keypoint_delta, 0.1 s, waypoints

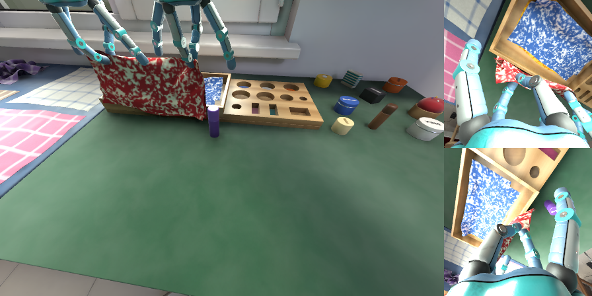R -54 90 307, 2 99 14, -38 13 -92, 0, tips 0 -1 122, 75 0 122, 0 7 127, -75 0 122. L -223 93 326, 1 99 11, 34 -11 93, 0, tips 0 3 123, 76 0 121, 0 -9 123, -85 0 117. Base. Head -8 48. Camera 1005, 0 74 67, 100 0 0

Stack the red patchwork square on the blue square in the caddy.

R505510511502500502498500494t500531470m500451442r500500500 L505510513500500494500500494t500467467i500500500m500542452r499500500 B499500500 E500498
